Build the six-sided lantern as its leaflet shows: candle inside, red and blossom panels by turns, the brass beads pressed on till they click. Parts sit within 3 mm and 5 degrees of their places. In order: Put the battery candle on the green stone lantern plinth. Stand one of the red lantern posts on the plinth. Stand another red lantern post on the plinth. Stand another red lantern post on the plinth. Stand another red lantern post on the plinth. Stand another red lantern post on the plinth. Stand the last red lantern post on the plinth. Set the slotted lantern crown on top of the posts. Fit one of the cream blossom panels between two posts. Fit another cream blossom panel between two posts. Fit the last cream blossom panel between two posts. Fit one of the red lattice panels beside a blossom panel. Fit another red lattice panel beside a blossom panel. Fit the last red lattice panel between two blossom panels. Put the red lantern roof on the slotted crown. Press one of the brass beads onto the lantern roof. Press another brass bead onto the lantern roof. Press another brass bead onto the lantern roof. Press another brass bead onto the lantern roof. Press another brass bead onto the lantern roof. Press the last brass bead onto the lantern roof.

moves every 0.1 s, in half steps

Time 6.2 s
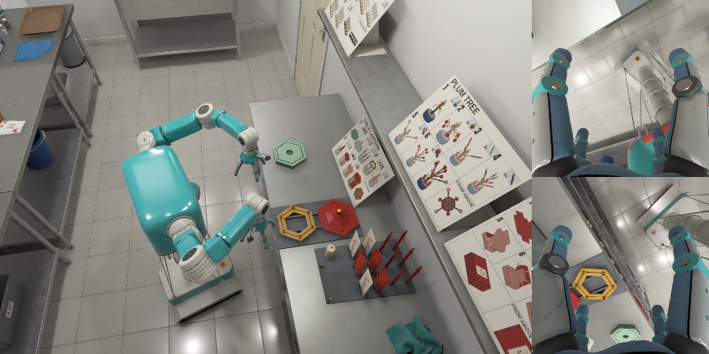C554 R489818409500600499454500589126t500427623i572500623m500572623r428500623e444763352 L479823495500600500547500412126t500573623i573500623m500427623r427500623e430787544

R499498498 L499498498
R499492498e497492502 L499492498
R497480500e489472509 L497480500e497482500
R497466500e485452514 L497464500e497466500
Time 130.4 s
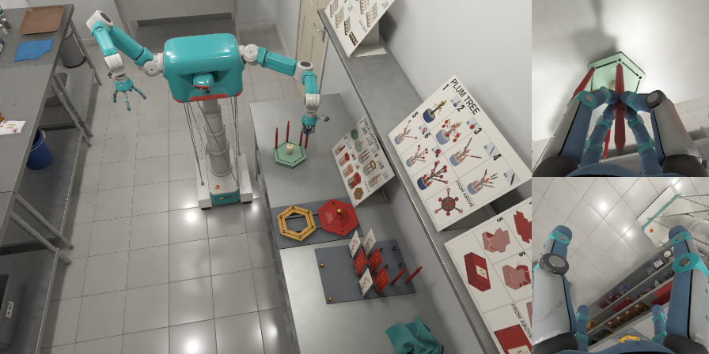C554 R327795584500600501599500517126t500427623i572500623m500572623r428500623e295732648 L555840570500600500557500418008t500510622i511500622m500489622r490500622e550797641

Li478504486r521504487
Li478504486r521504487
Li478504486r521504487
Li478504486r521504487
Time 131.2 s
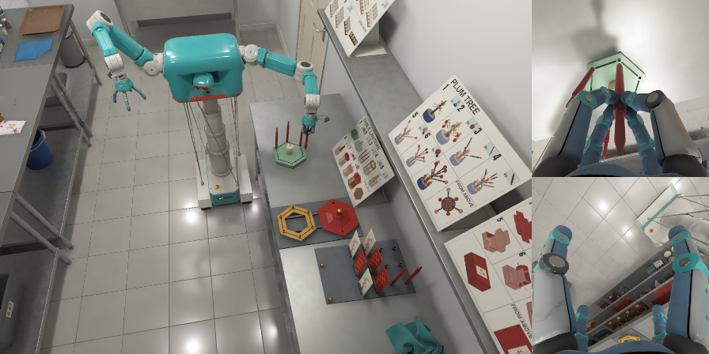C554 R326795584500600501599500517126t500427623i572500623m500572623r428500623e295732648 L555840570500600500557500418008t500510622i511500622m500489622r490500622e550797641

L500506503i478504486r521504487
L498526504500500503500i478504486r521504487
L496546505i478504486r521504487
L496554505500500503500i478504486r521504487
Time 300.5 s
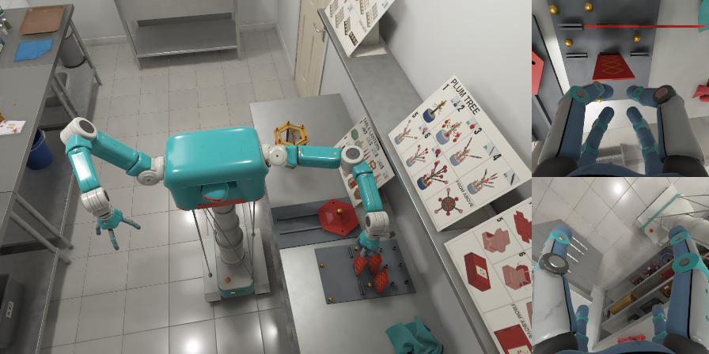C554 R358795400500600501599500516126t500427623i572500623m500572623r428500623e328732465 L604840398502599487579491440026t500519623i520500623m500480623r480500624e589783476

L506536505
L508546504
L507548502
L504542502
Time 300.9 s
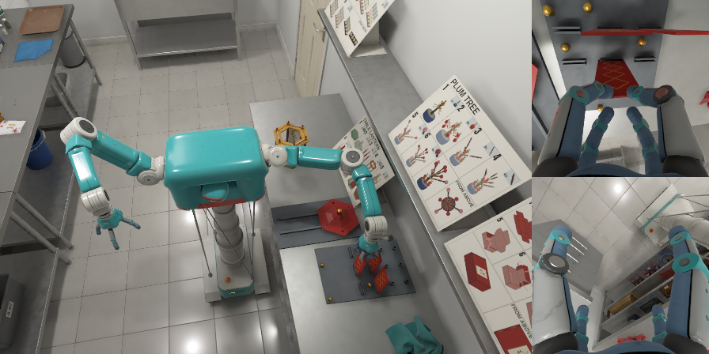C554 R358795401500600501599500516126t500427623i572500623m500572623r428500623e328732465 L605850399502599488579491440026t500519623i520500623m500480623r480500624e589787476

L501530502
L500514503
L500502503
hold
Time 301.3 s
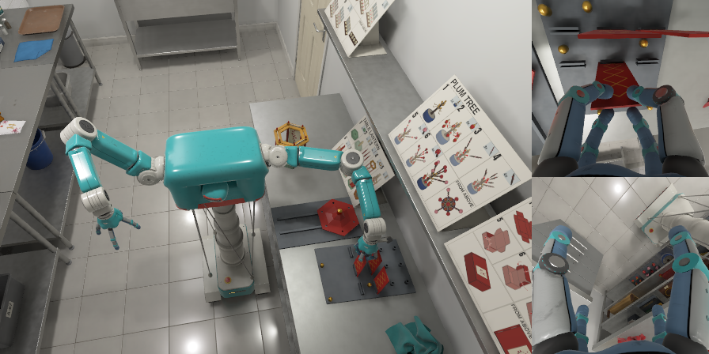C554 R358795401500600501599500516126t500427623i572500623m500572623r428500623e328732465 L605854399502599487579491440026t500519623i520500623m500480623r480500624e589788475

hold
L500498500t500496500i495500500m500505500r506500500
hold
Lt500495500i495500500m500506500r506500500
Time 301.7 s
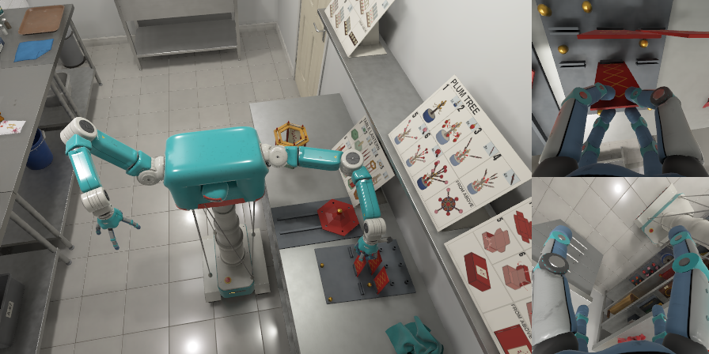C554 R358795401500600501599500516126t500427623i572500623m500572623r428500623e328732465 L605854399502599487579491440019t500516623i517500623m500483623r484500624e589788475

Lt500495500i495500500m500506500r506500499
Lt500496500i495500500m500506500r506500499
Lt500495500i495500500m500506500r506500500
Lt500495500i494500500m500506500r505500500
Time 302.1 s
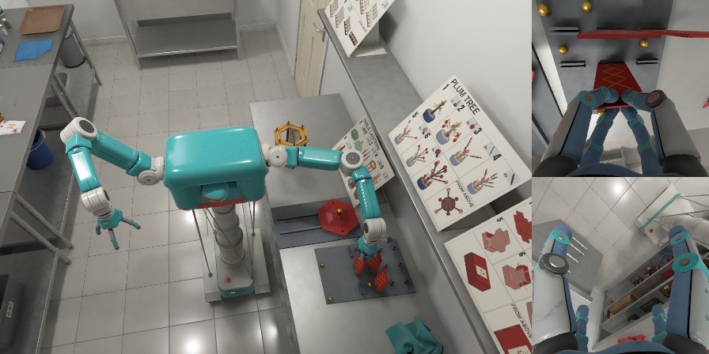C554 R358795401500600501599500516126t500427623i572500623m500572623r428500623e328732465 L605854399502599487579491440008t500511623i512500624m500489624r490500624e589788475

Li494500500m500506500r505500500
Lt500501500i494500499m500503499r501500499
Lt500491495i487500492m500514491r514500492
Lt500482488i476500481m500526480r526500481
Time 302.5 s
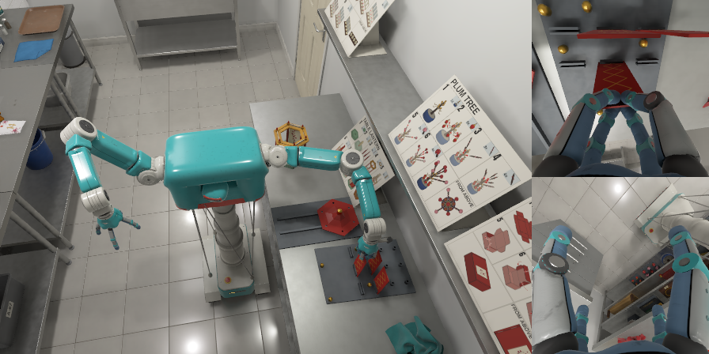C554 R358795401500600501599500516126t500427623i572500623m500572623r428500623e328732465 L605854399502599487579491440005t500510623i509500624m500491624r491500623e589788475

Lt500476482i468500472m500533471r533500472
L498480501t500478484i470500474m500531473
L497450500502502499500r531500474
L484432489502510499500
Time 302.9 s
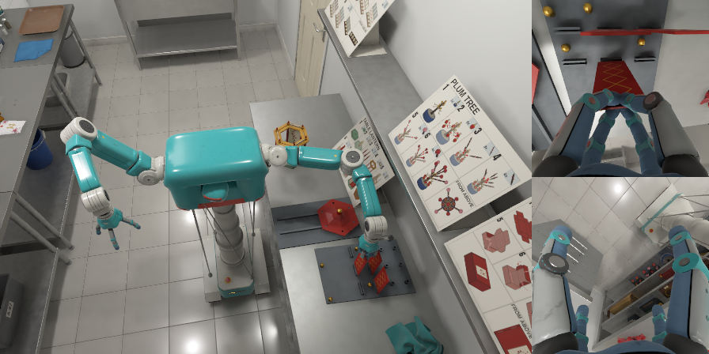C554 R358795401500600501599500516126t500427623i572500623m500572623r428500623e328732465 L605848399502599488578491438001t500507622i508500622m500493623r493500622e589787475

L462432474502524499500
L448436462503534500500
L443436458503536500500
L443438458500536500500
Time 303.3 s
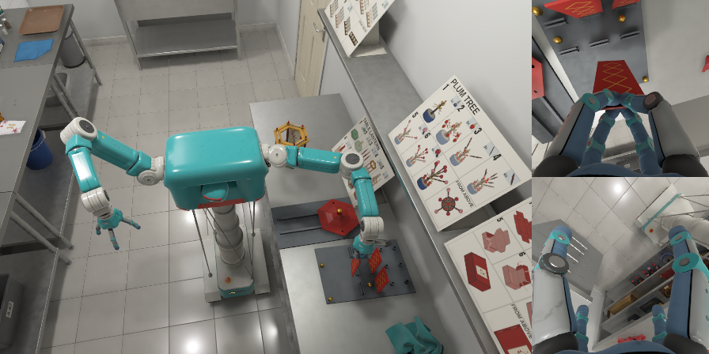C554 R358795400500600501599500516126t500427623i572500623m500572623r428500623e328732465 L593834390499599490561492421001t500507622i508500622m500493623r493500622e587785469

L444436460500536500500
L444436460501536502500
L442438461501536502500
L444438460500536500500
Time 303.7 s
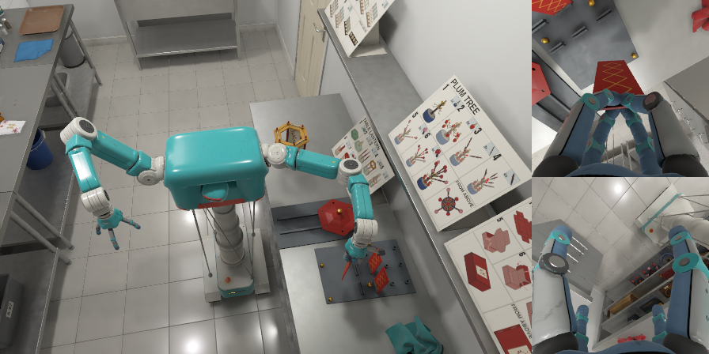C554 R358795400500600501599500516126t500427623i572500623m500572623r428500623e328732465 L581821381495599491537493407001t500507622i508500622m500493623r493500622e583783458

L444438460500536500500
L442438461498536501500
L442438461498536501500
L444438460498536501500
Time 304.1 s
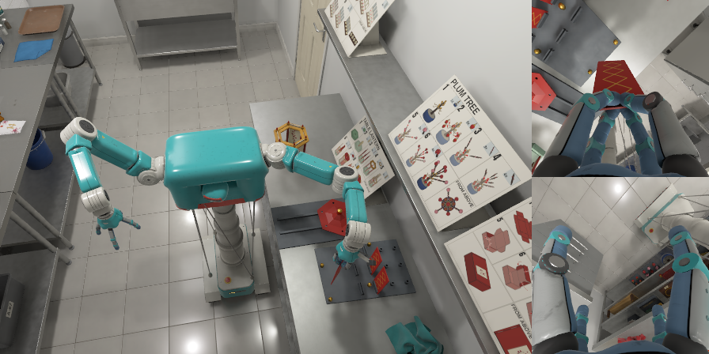C554 R358795401500600501599500516126t500427623i572500623m500572623r428500623e328732465 L568807372492599492510493401001t500507622i508500622m500493623r493500622e576779446

L448442462498532501500
L456450468498528501500
L466462478500522500500e465468471
L477474487500514500500e476472485
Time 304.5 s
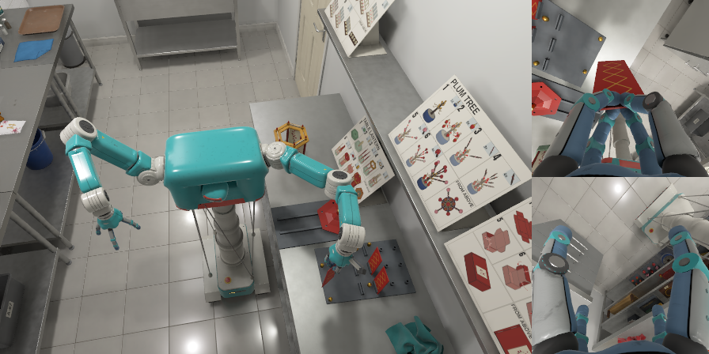C554 R358795400500600501599500516126t500427623i572500623m500572623r428500623e328732465 L559798365490599494490493401001t500507622i508500622m500493623r493500622e567772436

hold
hold
hold
hold
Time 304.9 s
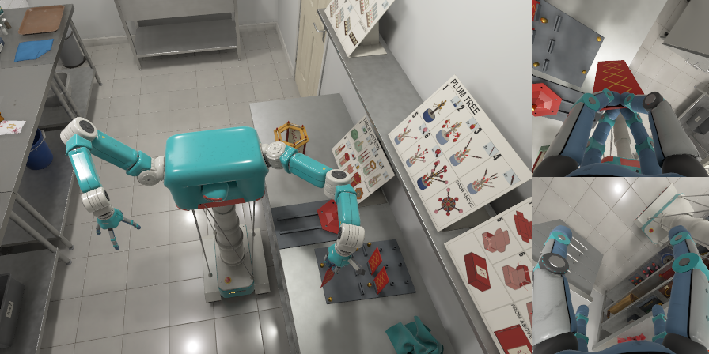C554 R359795400500600501599500516126t500427623i572500623m500572623r428500623e328732465 L559797365490599493489492401001t500507622i508500622m500493623r493500622e566771435

hold
B498500500
B493500500
B488500500
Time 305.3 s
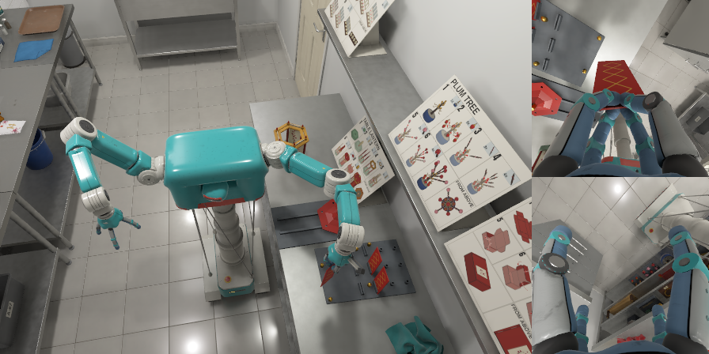C554 R358795401500600501599500516126t500427623i572500623m500572623r428500623e327732466 L559798366490599494489492401001t500507622i508500622m500493623r493500622e566771437

B483500499
B478500499
B473500499
B469500499
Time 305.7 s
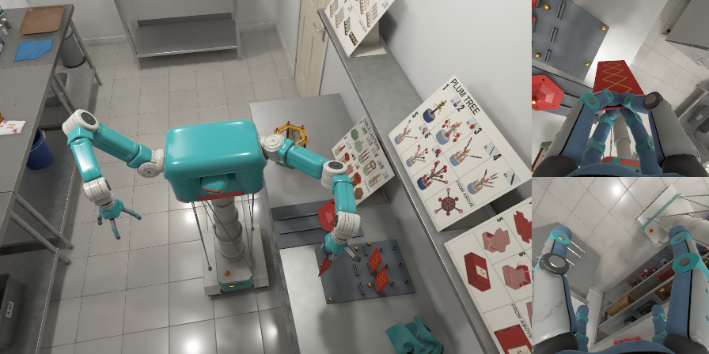C554 R357795413500600501599500516126t500427623i572500623m500572623r428500623e326732475 L557798377490599493489492401001t500507622i508500622m500493623r493500622e564771447

B464500499
B459500499
B455500500
B452500500
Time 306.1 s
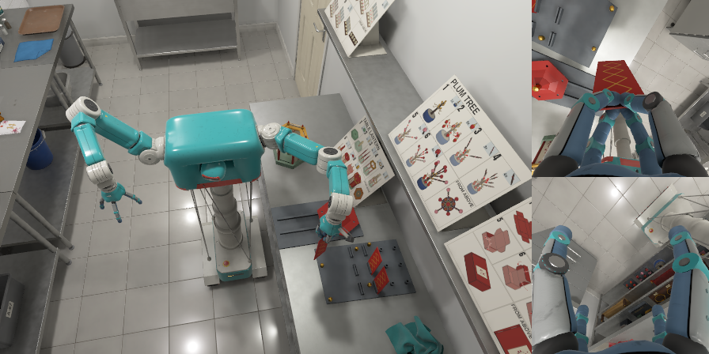C554 R354795431500600501599500516126t500427623i572500623m500572623r428500623e323732493 L554797396490599493489492401001t500507622i508500622m500493623r493500622e561771464

B448500500
B444500500
B441500501
B439500501
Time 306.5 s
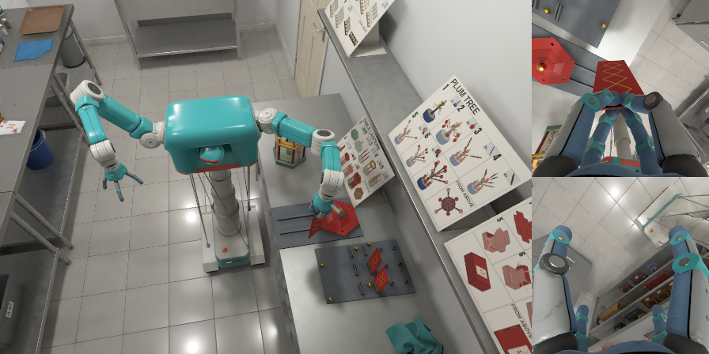C554 R349795456500600501599500516126t500427623i572500623m500572623r428500623e319732517 L550797421490599493489492401001t500507622i508500622m500493623r493500622e557771488

B435500501
B432500502
B431500502
B430500502
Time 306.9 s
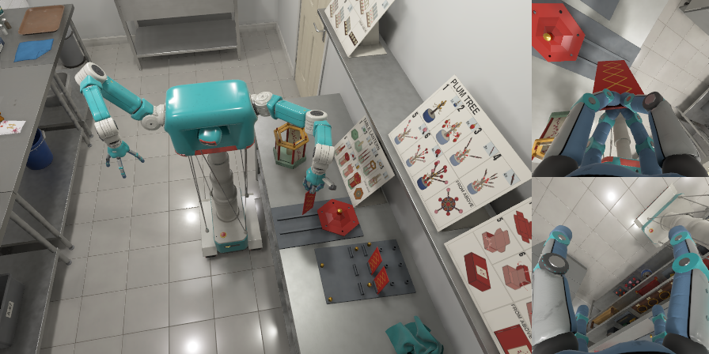C554 R345795486500600501599500516126t500427623i572500623m500572623r428500623e314732546 L545797451490599493490492401001t500507622i508500622m500493623r493500622e553771518

B429500501
B426500502
B426500502
B427500501
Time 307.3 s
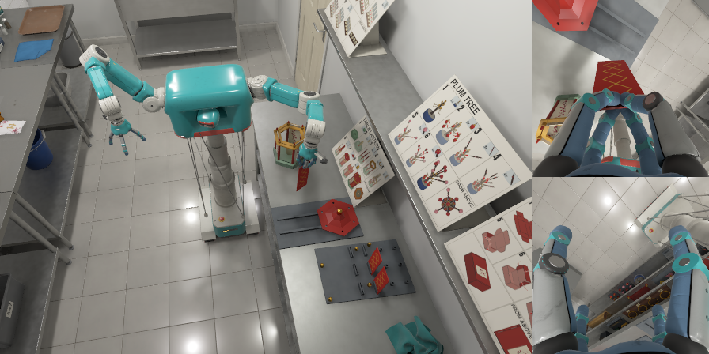C554 R340795517500600501599500517126t500427623i572500623m500572623r428500623e309732577 L540797483490599493490492401001t500507622i508500622m500493623r493500622e547771550

B427500501
B427500501
B429500502
B429500502
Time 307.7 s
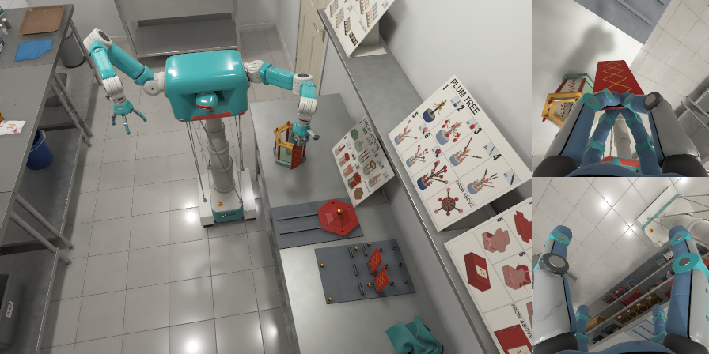C554 R334795549500600501599500517126t500427623i572500623m500572623r428500623e303732609 L535797515490599493490492401001t500507622i508500622m500493623r493500622e542771582

B432500501
B433500501
B436500501
B437500501
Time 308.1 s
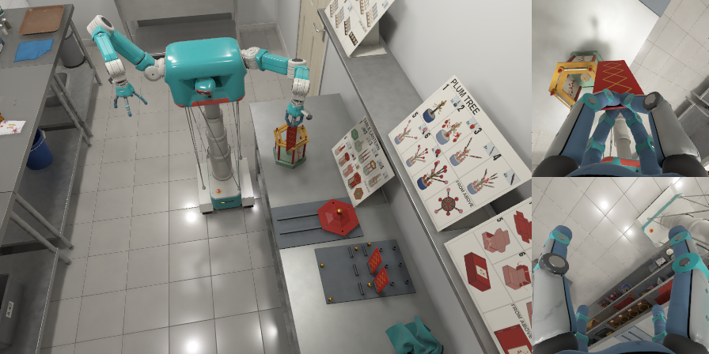C554 R330795578500600501599500517126t500427623i572500623m500572623r428500623e298732638 L530797544490599493490492401001t500507622i508500622m500493623r493500622e537771612

B441500501
Lt500480485i470500474m499531473 B444500501
B448500502
B451500502
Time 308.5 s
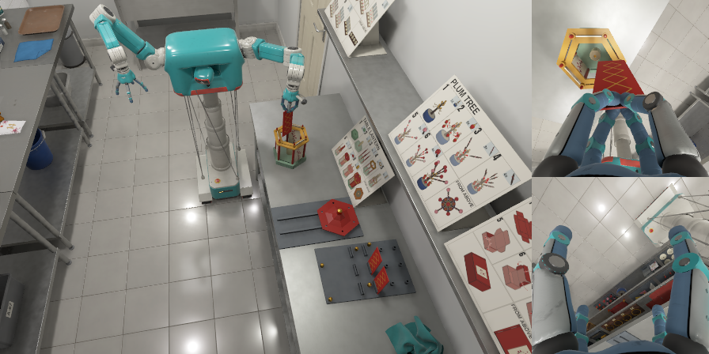C554 R326795601500600501598500517126t500427623i572500623m500572623r428500623e294732662 L526797569490599493491492401001t500507622i508500622m500493623r493500622e533771637

B455500501
B459500501
B464500501
B468500501
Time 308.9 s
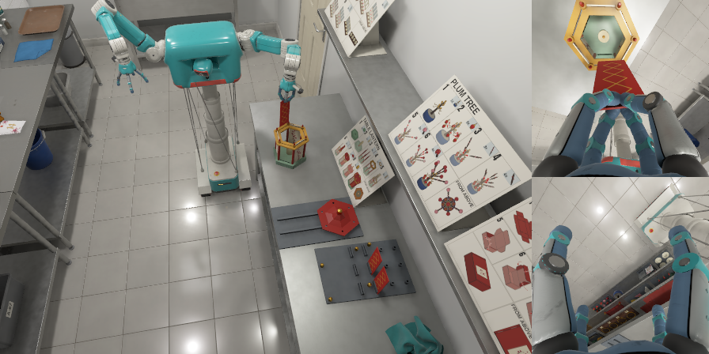C554 R323795619500600501598500517126t500427623i572500623m500572623r428500623e291732680 L524797586490599493491492401001t500507622i508500622m500493623r493500622e530771655

Lm499531473 B473500501
Lm499531473 B478500501
Lm499531473 B482500500
Lm499531473 B488500500
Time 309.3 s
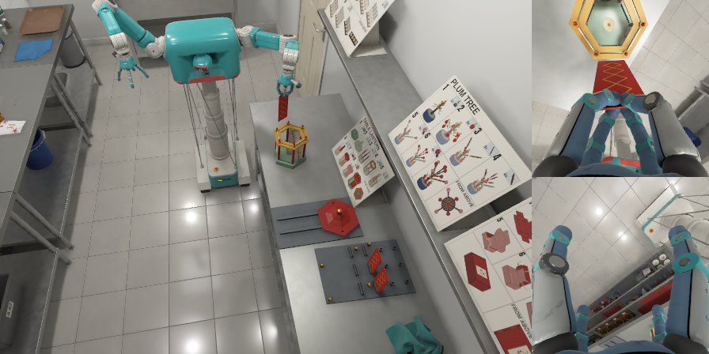C554 R321795627500600501598500518126t500427623i572500623m500572623r428500623e289732690 L522797595490599493491492401001t500507622i508500622m500493623r493500622e528771665

Lm499531473 B493500500
Lm499531473
Lm499531473
Lm499531473
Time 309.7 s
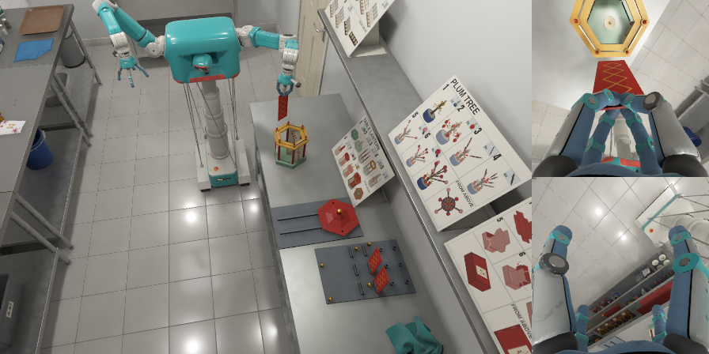C554 R321795628500600501598500518126t500427623i572500623m500572623r428500623e289732692 L522797596490599493491492401001t500507622i508500622m500493623r493500622e528771667

Lm499531473
Lm499531473
Lt499480486m499531473
Lt499480486m498531473
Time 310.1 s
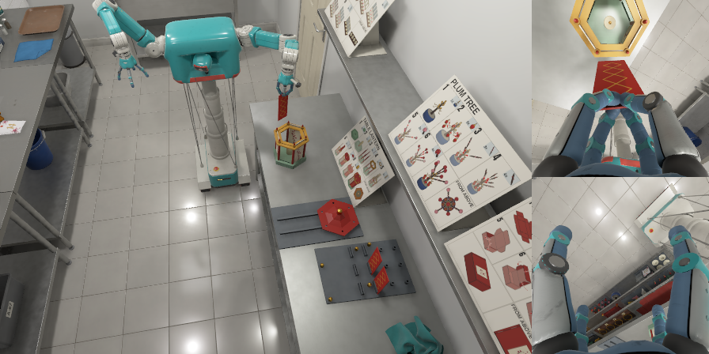C554 R321795628500600501598500518126t500427623i572500623m500572623r428500623e289732692 L522797596490599493491492401001t500507622i508500622m500493623r493500622e528771667

Lt499480486m498531473
Lt499480486m498531473
Lt499480486m498531473
L500504500t499480486m498531473
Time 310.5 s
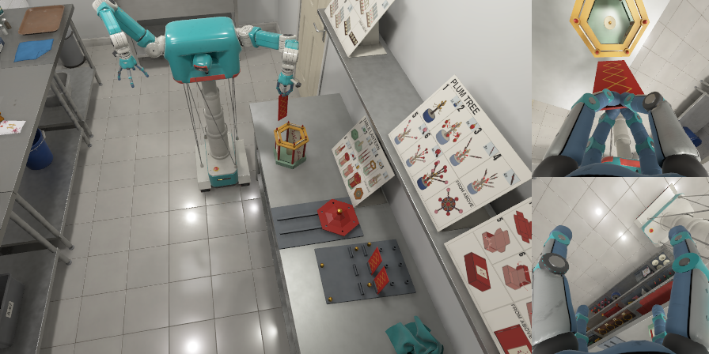C554 R321795628500600501598500518126t500427623i572500623m500572623r428500623e289732692 L522797596490599493491492401001t500507622i508500622m500493623r493500622e528771667

L504522492500502500500t499480486m498531473
L506540485501504502500t499480486m498531473
L505548486t499480486m498531473
L504546492498502501500t499480486m498531473
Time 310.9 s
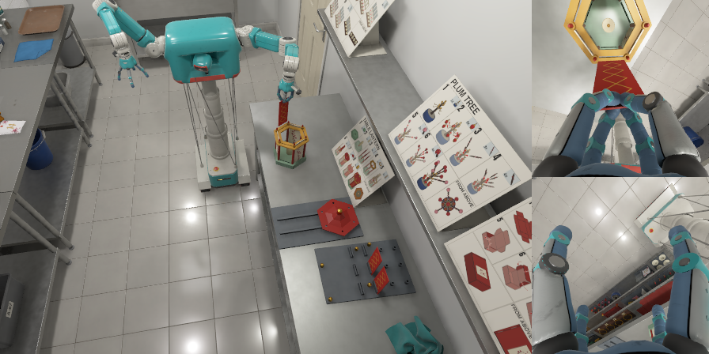C554 R321795628500600501598500518126t500427623i572500623m500572623r428500623e289732692 L523807593489599494489493401001t500507622i508500622m500493623r493500622e527775665

L502534499t499480486m498531473r530500475
L501520502t499480486m498531473
L498508501t499480486m498531473
Lt499480486m498531473
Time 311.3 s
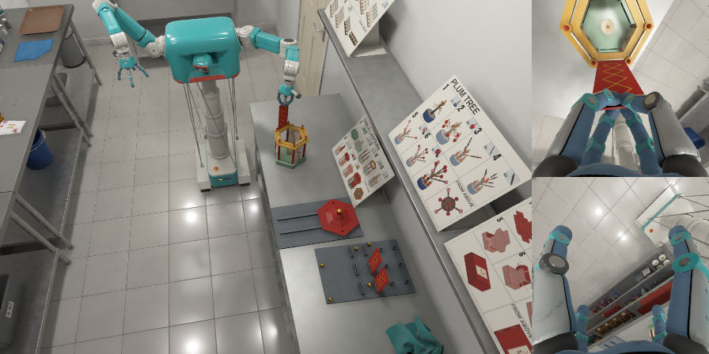C554 R321795628500600501598500518126t500427623i572500623m500572623r428500623e289732692 L523811593489599493489492401001t500507622i508500622m500493623r493500622e529778666

Lt499480486m498531473
Lt499480486m498531473
Lt499480486m498531473
L501496502t499480486m498531473
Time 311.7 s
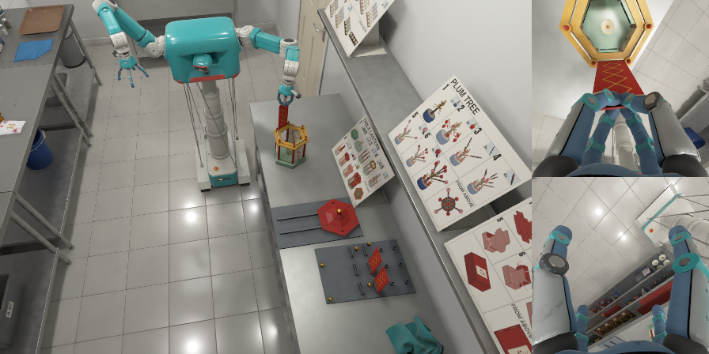C554 R321795628500600501598500518126t500427623i572500623m500572623r428500623e289732692 L523811593489599493489492401001t500507622i508500622m500493623r493500622e529778666

Lt499480486m498531473
L501498502t499480486m498531473
L501502502t499480486m498531473
L501504502t499480486m498531473
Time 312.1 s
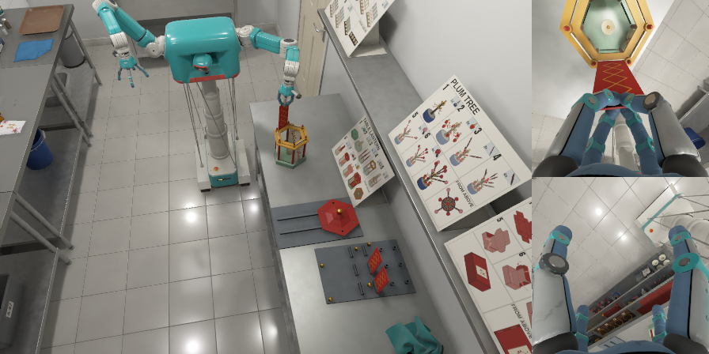C554 R321795628500600501598500518126t500427623i572500623m500572623r428500623e289732692 L523812593489599493489492401001t500507622i508500622m500493623r493500622e529778666

L500506503t499480486m498531473
L500506503t499480486m498531473
L500508503t499480486m498531473
L500508503t499480486m498531473
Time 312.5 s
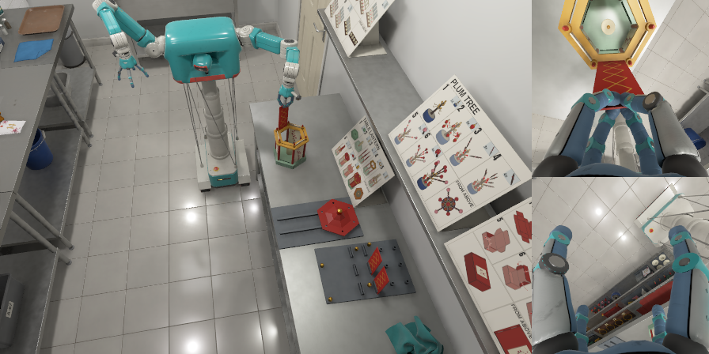C554 R321795628500600501598500518126t500427623i572500623m500572623r428500623e289732692 L523814593489599493488492401001t500507622i508500622m500493623r493500622e530779666

L501504502t499480486m498531473
Lt499480486m498531473
Lt499480486m498531473
L498498501t499480486m498531473
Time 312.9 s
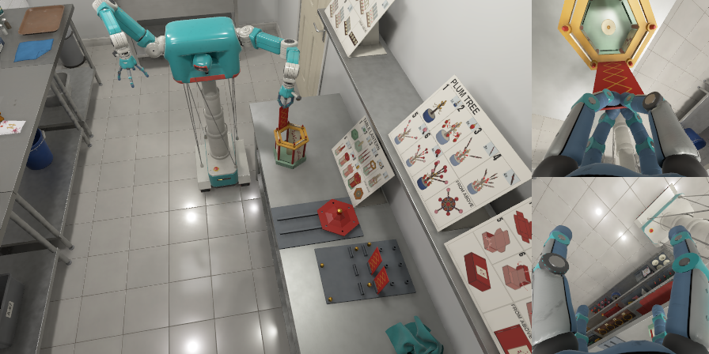C554 R321795628500600501598500518126t500427623i572500623m500572623r428500623e289732692 L524815593489599493489492401001t500507622i508500622m500493623r493500622e530779667

Lt499480486m498531473
Lt499480486m498531473
L500504503t499480486m498531473
L498524501t499480486m498531473
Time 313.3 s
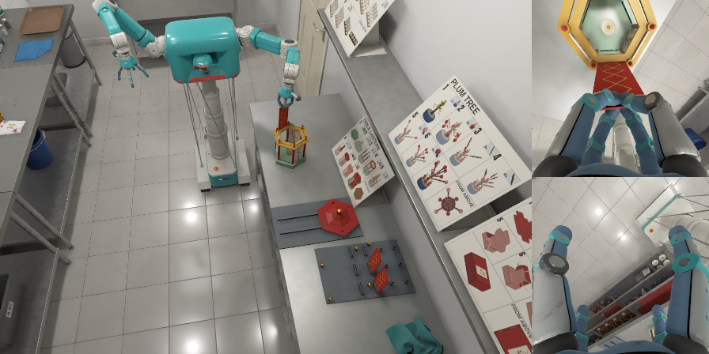C554 R321795628500600501598500518126t500427623i572500623m500572623r428500623e289732692 L523816593489599493489492401001t500507622i508500622m500493623r493500622e530780667

L500544500t499480486m498531473
L500558500502500499500t499480486m498531473
L500562500t499480486m498531473
L498562501t499480486m498531473
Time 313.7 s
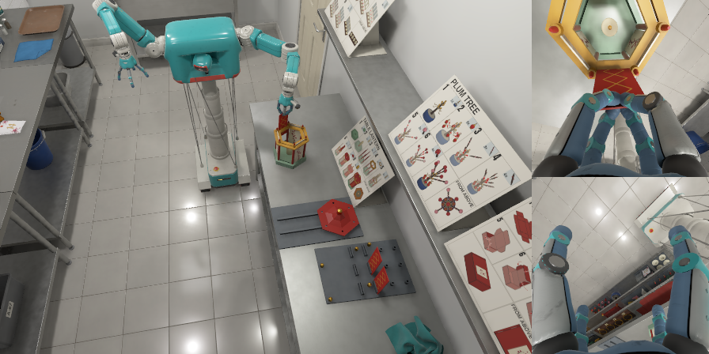C554 R321795628500600501598500518126t500427623i572500623m500572623r428500623e289732692 L523830593489599494488493401001t500507622i508500622m500493623r493500622e531785667

L500562503t499480486m498531473
L500560503t499480486m498531473
L498556501t499480486m498531473
L500548500t499480486m498531473
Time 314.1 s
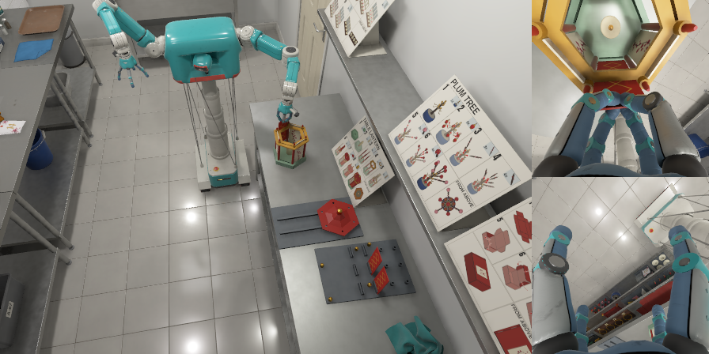C554 R321795628500600501598500518126t500427623i572500623m500572623r428500623e289732692 L523843593489599494488493401001t500507622i508500622m500493623r493500622e532792668

L501534502t499480486m498531473
L500514503t499480486m498531473
Lt499480486m498531473
Lt499480486m498531473
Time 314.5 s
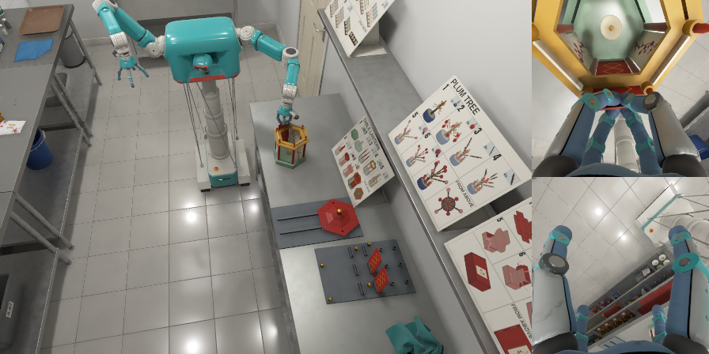C554 R321795628500600501598500518126t500427623i572500623m500572623r428500623e289732692 L523847593489599494488493401001t500507622i508500622m500493623r493500622e532794668

Lt499480486m498531473
L500498500t499480486m498531473
L498502501t499480486m498531473
L498506501t499480486m498531473
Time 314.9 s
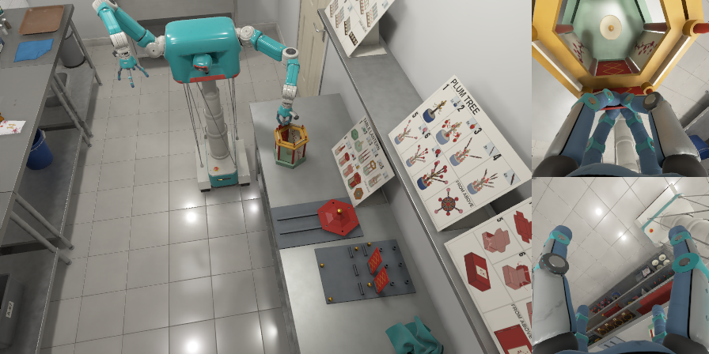C554 R321795628500600501598500518126t500427623i572500623m500572623r428500623e289732692 L523847593489599494488493401001t500507622i508500622m500493623r493500622e532794668

L498508501t499480486m498531473
L500506500t499480486m498531473
L500506500t499480486m498531473
L498506501t499480486m498531473
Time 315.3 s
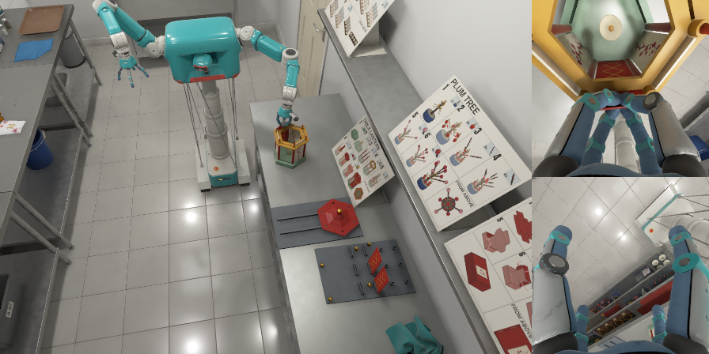C554 R321795628500600501598500518126t500427623i572500623m500572623r428500623e289732692 L523850593489599494488493401001t500507622i508500622m500493623r493500622e532795668

L500506503t499480486m498531473
L500506503t499480486m497531473
L501506502t499480486m497531473
L500506500t499480486m497531473
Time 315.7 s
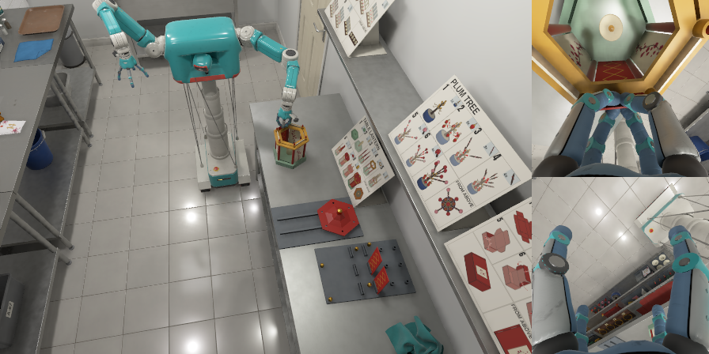C554 R321795628500600501598500518126t500427623i572500623m500572623r428500623e289732692 L523852593489599494488493401001t500507622i508500622m500493623r493500622e532796668

L498506501t499480486m497531473
L500506503t499480486m497531473
Lt499480486m497531473
Lt499480486m497531473
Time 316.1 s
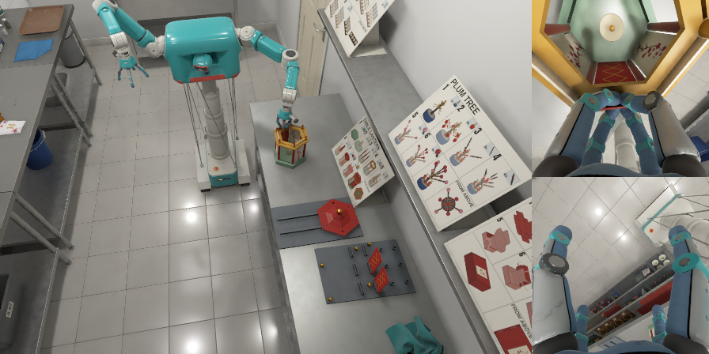C554 R321795628500600501598500518126t500427623i572500623m500572623r428500623e289732692 L523853593489599494488493401001t500507622i508500622m500493623r493500622e532797668

Lt499480486m497531473
Lt499480486m497531473
Lt499487491i478500484m498522484r521500485
Lt500497498i494500497m499506497r506500497
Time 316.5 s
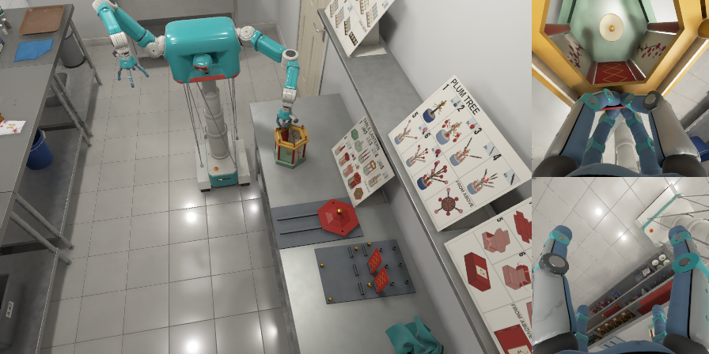C554 R321795628500600501598500518126t500427623i572500623m500572623r428500623e289732692 L523853593489599494488493401001t500508622i508500622m500493623r493500622e532797668

Lt500501500i501500500m500499500r499500500
Lt500502500i502500500m500498500r498500500
Lt500503500i503500500m500497500r497500500
Lt500505500i505500500m500494500r494500500
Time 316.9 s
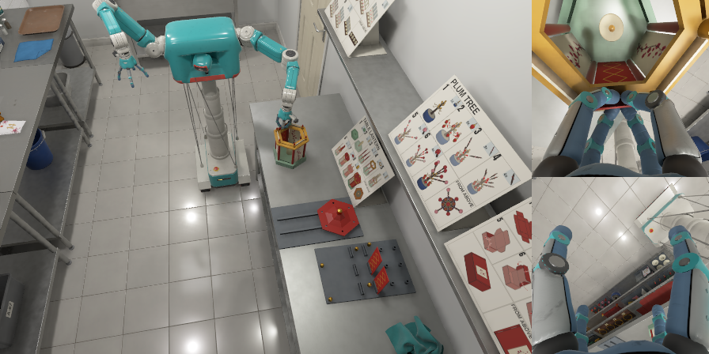C554 R321795628500600501598500518126t500427623i572500623m500572623r428500623e289732692 L523853593489599494488493401007t500511622i510500623m500490623r490500623e532797668

Lt500510500i510500499m500489499r489500499
L498494501t500510501i509500500r490500500
L498486501t500505500i506500500m500493500r493500500
L501462502i503500501m500497501r497500501
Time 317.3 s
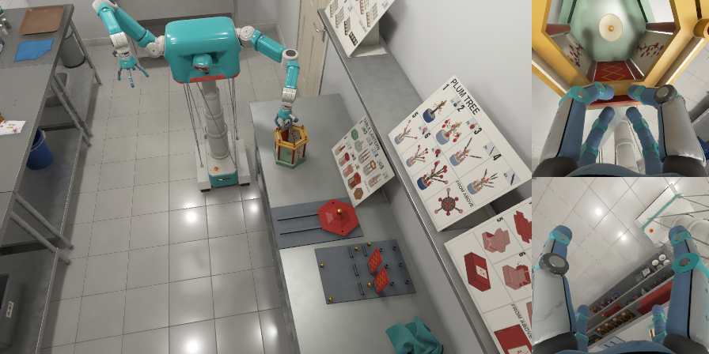C554 R321795628500600501598500518126t500427623i572500623m500572623r428500623e289732692 L523852593489599494488493401026t500520623i519500623m500481622r481500623e532797668

L505438506500496500500t500499500
L519430518500486500500
L537440532502478499500
L554466544502472499500
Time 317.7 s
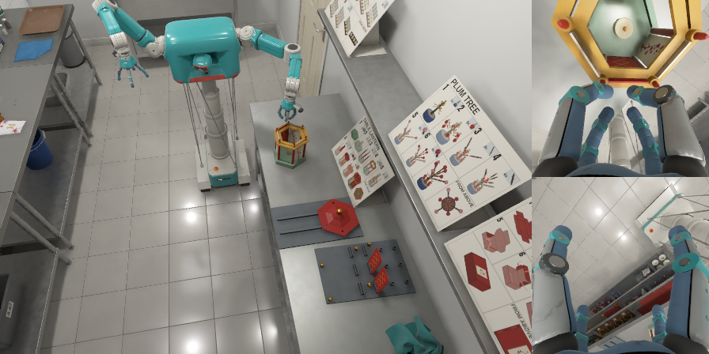C554 R321795628500600501598500518126t500427623i572500623m500572623r428500623e289732692 L529838597491599493501493400026t500519623i520500623m500480623r480500623e535790672

L563488553500468500500
L568498556500466500500
L567500555500466497500
L565500556500466497500
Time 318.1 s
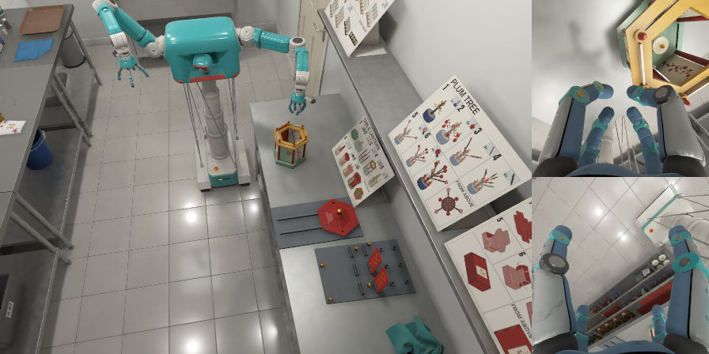C554 R321795628500600501598500518126t500427623i572500623m500572623r428500623e289732692 L544838609494599491526493404026t500519623i520500623m500480623r480500623e543788684

L565500556500466500500
L568502556500466500500
L567502555500468500500
L567500555500468500500
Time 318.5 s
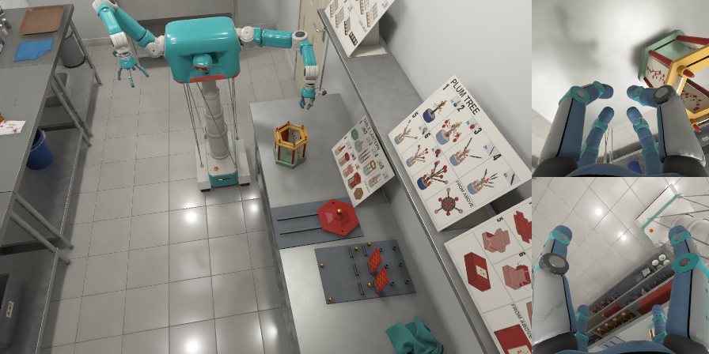C554 R321795628500600501598500518126t500427623i572500623m500572623r428500623e289732692 L559839622497599490550493414026t500519623i520500623m500480623r480500623e547786697

L567500555499466498500
L566502553499466498500
L567502555500468500500
L563500553499470498500
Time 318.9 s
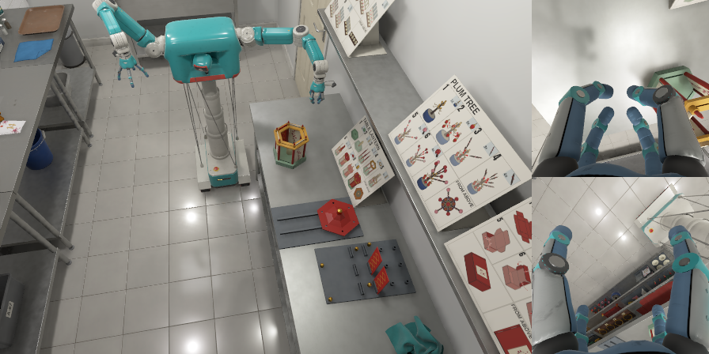C554 R321795628500600501598500518126t500427623i572500623m500572623r428500623e289732692 L573839633500599489570492429026t500519623i520500623m500480623r480500623e549784706

L554500544497472500500
L541500534498478501500
L529498525500484500500
L514498512
